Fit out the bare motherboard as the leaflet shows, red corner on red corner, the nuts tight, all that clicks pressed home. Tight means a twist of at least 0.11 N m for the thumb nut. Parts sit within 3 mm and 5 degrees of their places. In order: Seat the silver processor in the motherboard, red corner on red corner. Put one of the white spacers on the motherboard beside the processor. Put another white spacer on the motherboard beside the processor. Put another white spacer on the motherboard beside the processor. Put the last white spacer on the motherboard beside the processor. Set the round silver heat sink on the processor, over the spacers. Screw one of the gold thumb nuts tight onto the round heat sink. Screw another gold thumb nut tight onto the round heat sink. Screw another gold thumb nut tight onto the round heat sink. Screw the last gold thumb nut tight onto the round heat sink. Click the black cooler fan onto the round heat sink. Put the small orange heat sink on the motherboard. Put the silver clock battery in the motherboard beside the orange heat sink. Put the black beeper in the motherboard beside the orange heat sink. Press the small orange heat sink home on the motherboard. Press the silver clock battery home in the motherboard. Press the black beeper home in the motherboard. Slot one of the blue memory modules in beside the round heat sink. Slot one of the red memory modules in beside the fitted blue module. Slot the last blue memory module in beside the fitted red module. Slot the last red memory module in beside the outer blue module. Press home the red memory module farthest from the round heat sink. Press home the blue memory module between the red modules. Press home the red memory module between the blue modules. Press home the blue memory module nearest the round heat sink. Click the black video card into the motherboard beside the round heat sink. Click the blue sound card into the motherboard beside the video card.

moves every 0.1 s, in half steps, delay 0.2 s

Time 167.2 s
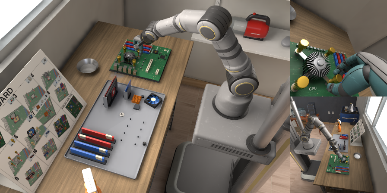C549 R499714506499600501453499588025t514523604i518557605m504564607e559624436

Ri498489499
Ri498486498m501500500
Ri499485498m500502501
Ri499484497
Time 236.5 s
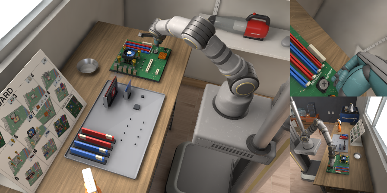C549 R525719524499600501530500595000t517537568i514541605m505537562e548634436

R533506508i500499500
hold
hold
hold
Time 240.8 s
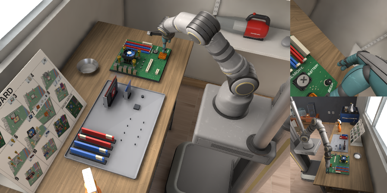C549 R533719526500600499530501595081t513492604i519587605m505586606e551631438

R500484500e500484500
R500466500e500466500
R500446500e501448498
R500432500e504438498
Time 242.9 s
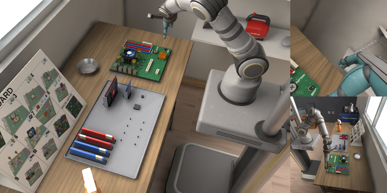C549 R532696524500600499530501595081t513489603i520589604m505590605e550607436

B505547500
B506554500
B507560500
B507566500
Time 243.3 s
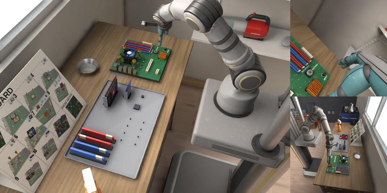C549 R526696508500600499530501595081t513489603i520589604m505590605e544607423

B507570500
B508572500
B508573500
B508573500
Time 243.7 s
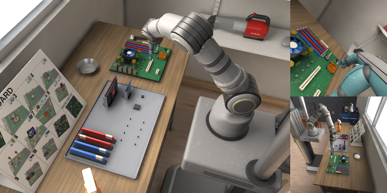C549 R514696483500600499530501595081t513489603i520589604m505590605e534607399

B508572500
B508570500
B507566500
B506561500
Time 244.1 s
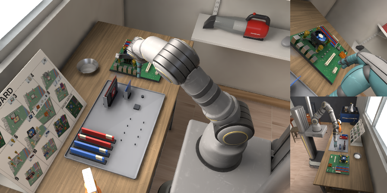C549 R503696459500600500530500595081t513489603i520589604m505590605e521607371

R501500503 B506555500
B505548500
B504540500
B503531500
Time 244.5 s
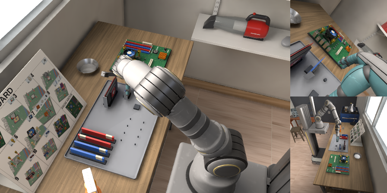C549 R492696433500600500530500595081t513489603i520589604m505590605e511607348

B503522500
B502513500
hold
hold
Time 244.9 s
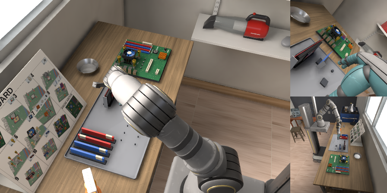C549 R487696422500600500530500595081t513489603i520589604m505590605e505608335

hold
hold
hold
R486508477495502497500t500505501i500495501m500495500
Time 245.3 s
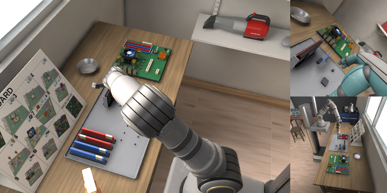C549 R487696422500600499530501595081t513489603i520589604m505590605e505608334

R468516453489502496500t500510501i500490501m500489500
R442528414483504490500t500513501i500487500m500488500
R422536384481504484500t500513500i500489500m500488500
R410544362486504480500t500512500i500489500m500488500
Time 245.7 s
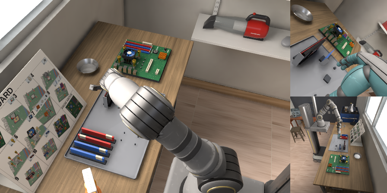C549 R484698418501600497531503595072t513497604i520581606m505582605e504608333

R402548351494504475500t500512500i500488500m500488500
R400548347510502468500t500513500i500489500m500488500
R401550346524500463500t500512500i500488500m500488500
R410552358536496463500t500510500i500489500m500488500
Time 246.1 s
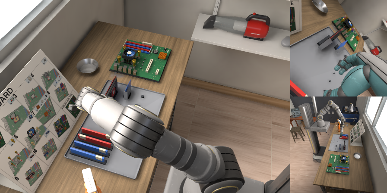C549 R472704398511599490533506594042t513512605i520566606m505567606e499612325

R423554375539496465500t500508500i500494500m500494500
R443554408534496474500t500503500i500496500m500495500
R464550439525496482500t500500499m500499500
R480536467t500504499i500496499m500496499
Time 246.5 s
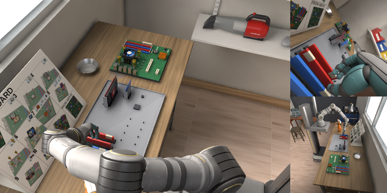C549 R459712377530595507531484594019t513523605i520555606m505555606e492627309

Rt500501500i500499500m501499500
Rt500502500i500499500m500498500
R500504500i500501500m500501500
Ri500501500
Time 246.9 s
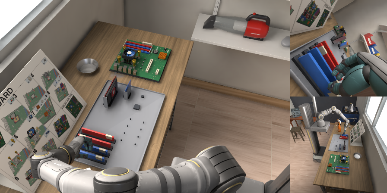C549 R455717372535592515529474592015t513525604i520552605m505553605e490637304

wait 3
R501498503
hold
hold
R501510503503502499500
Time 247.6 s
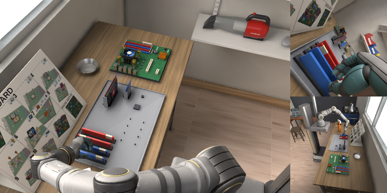C549 R455717372535592515529474592015t513526604i520553605m505553605e490637304

R501522503
R501528503
R501524503503500499500
R501516503
hold
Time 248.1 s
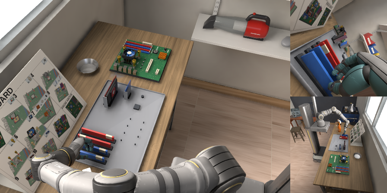C549 R455720372536592516529473592015t513526604i520553605m505553605e489639305

hold
hold
hold
R500500500t500504500i500495500m500495500
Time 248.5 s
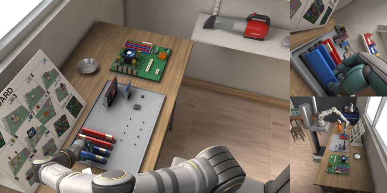C549 R455722372536592517529472592015t513526604i520553605m505553605e488641305

R499500497
R499500495i500494500m500495500
Rt500503501i500494500m500495500
Rt500503501i500494500m500495500
Rt500499500i500498499m500495500
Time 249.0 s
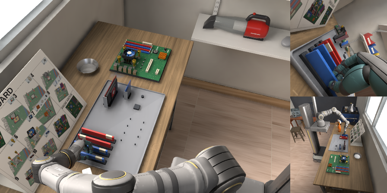C549 R455722372536592517529472592008t513529604i520549606m505549605e488641304

R500500500t500505498i499497498m500499499
R500500500t501510497i498495498m500498498
R500496500t501513496i499496498m500498498
R499492497t501512496i499496498
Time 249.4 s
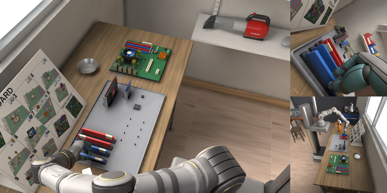C549 R455722371536592517529472591004t513528605i520544606m505545606e489641304

R499484497i499496498
R499474495t501510497i499496498
R498454496
R498430499
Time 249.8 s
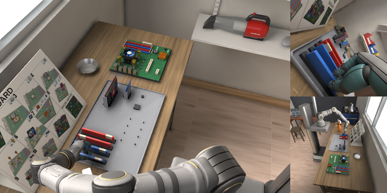C549 R455721371536592517529472591003t513529605i520544606m505545605e489641304

R500402500
R502384501
R502390501
R502410501
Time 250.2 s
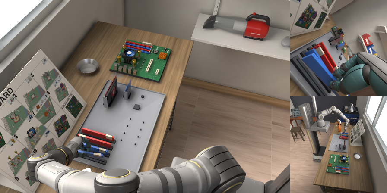C549 R455712370536592517529472592003t512529605i520543606m506546605e491635303

R501444503
R501470503
hold
hold
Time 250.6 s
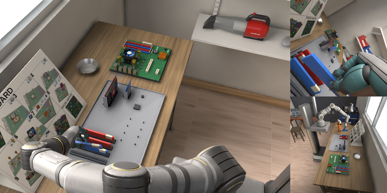C549 R455697370536592517529472592003t512529605i520543606m506546605e494627303

hold
hold
B500497500
Rt503511496i499498498 B500490500
B500479500
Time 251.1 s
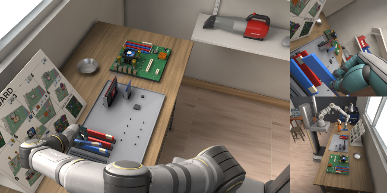C549 R455696370536592517529472592003t512529605i520543606m506546605e495626303

B500467500
B500457500
B500448499
B500440499
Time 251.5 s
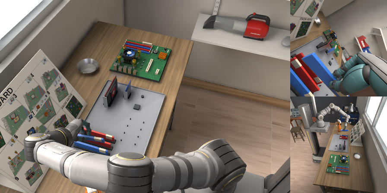C549 R457696377536592517529472591003t512529604i519543606m506546605e497626310

B500434499
B500431500
B500429500
B500429500
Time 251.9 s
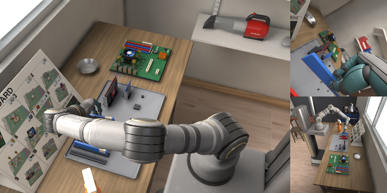C549 R464696400536592517529472591003t512529604i519543606m506546605e504626333

B500431499
B500436499
B500442499
B500449500
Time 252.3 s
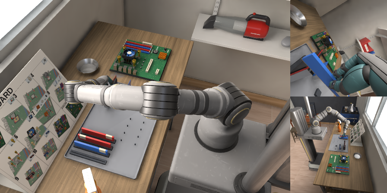C549 R473696428536592517529472591003t512529604i519543606m506546605e513626360

B500458500
B500469500
B500480500
hold
